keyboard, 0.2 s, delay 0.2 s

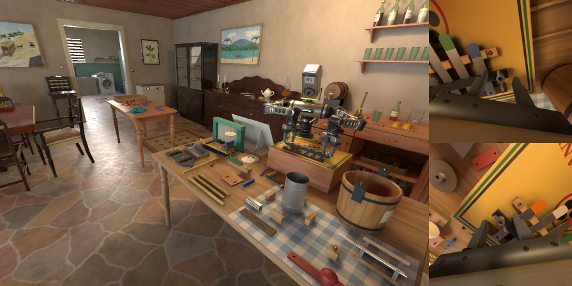R 544 520 1311, 0 100 0, 98 0 19, 53. L 718 520 1113, 0 100 0, 23 0 -97, 53. Base. Camera 729, 1 39 92, 100 -2 0

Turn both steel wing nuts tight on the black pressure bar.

R> a1 x40 L> x40
